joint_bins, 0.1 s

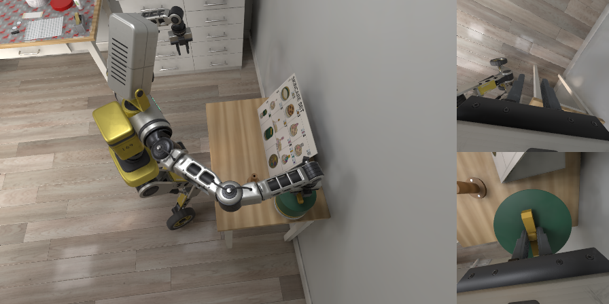R joints 110 74 -110 61 -85 92 -77, 424 -587 152, 0 0 -100, 90 -43 0, 17. L joints 97 70 -83 108 97 -102 -69, 401 336 191, 0 0 -100, 96 -30 0, 34. Torso joints 325. Base. Camera 1 -734 1200, 24 39 -89, 84 -54 -1

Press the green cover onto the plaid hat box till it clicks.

127 127 128 127 129 127 127 0 128 128 128 128 128 128 128 79 128 128 128 128
